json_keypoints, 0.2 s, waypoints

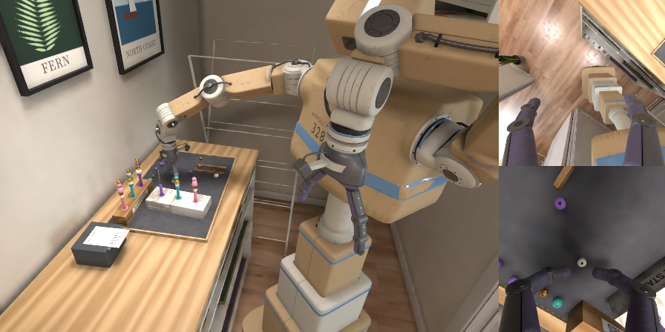R 398 -579 36, -1 0 -100, 0 100 0, 28, tips 0 -23 130, 0 22 131. L 334 237 441, 0 0 -100, 0 -100 0, 126, tips 0 75 146, 0 -74 147. Base. Camera 662 516 806, -42 -72 -54, -87 49 4
{"right": {"points": [398.5, -579.1, 155.9, 397.9, -603.2, 35.9, 397.9, -555.1, 35.9], "thumb": [0.0, -22.7, 130.1], "index": [0.0, 22.0, 130.7]}, "left": {"points": [333.7, 236.5, 561.3, 333.6, 163.6, 441.3, 333.5, 309.7, 441.4], "thumb": [0.0, 74.5, 146.0], "index": [0.0, -74.0, 146.6]}, "base": [0.0, 0.0, 0.000]}

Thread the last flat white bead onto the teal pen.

{"right": {"points": [399.7, -578.9, 145.5, 398.9, -603.3, 25.5, 398.9, -554.6, 25.5], "thumb": [0.0, -23.5, 130.1], "index": [0.0, 22.5, 130.7]}, "left": {"points": [333.8, 236.5, 561.3, 333.8, 163.5, 441.3, 333.7, 309.6, 441.3]}, "base": [0.2, 0.1, 0.000]}
